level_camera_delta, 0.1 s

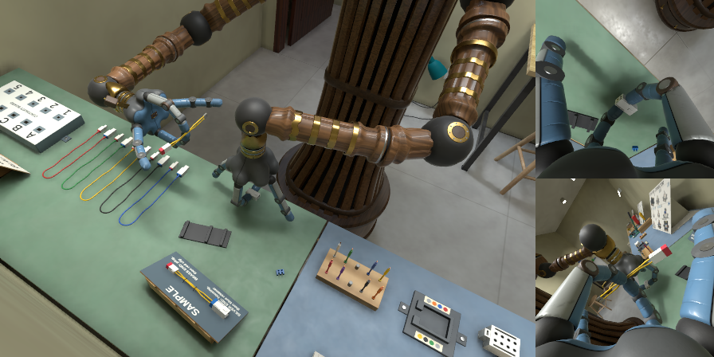R -163 557 594, 86 0 -51, 0 100 0, 0, tips 0 -8 163, 134 0 166, 0 9 163, -134 0 167. L -3 741 547, 0 100 0, 55 0 83, 13, tips 0 16 161, 126 0 172, 0 -17 161, -126 0 173. Base. Camera 1577, 4 77 63, 100 -6 0

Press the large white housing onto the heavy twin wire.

R501500500t500506495i499500501m500491493r502500501 L503458499500499501487t500488490i493500504m500520485r496500498 B500500500
